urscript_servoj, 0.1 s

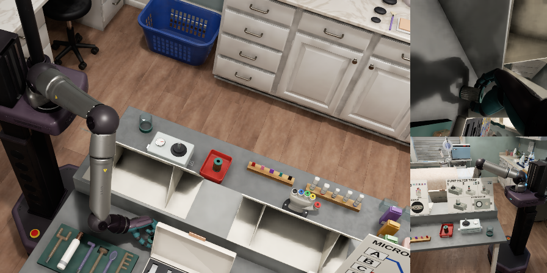R joints 29 75 -26 80 -73 -70 -23, 576 -303 894, 68 -25 -69, 35 94 0, 33, tips 15 21 125, 24 70 126, 7 69 126, -10 40 66, -21 39 60. Torso joints 830. Base. Camera 799 -988 2514, -8 59 -80, 96 27 10
servoj([0.5042, 1.3132, -0.4466, 1.3990, -1.2760, -1.2146, -0.3950])
rq_move(167)
set_thumb([0.015, 0.021, 0.125])
set_index([0.024, 0.070, 0.126])
set_middle([0.007, 0.069, 0.126])
set_ring([-0.010, 0.040, 0.066])
set_little([-0.021, 0.039, 0.060])
set_torso([0.830])
set_base([0.000, 0.000, 0.0000])

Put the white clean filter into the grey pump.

servoj([0.5033, 1.3094, -0.4472, 1.4038, -1.2756, -1.2140, -0.3938])
rq_move(187)
set_thumb([0.015, 0.023, 0.125])
set_index([0.024, 0.065, 0.126])
set_middle([0.006, 0.063, 0.126])
set_little([-0.021, 0.039, 0.059])
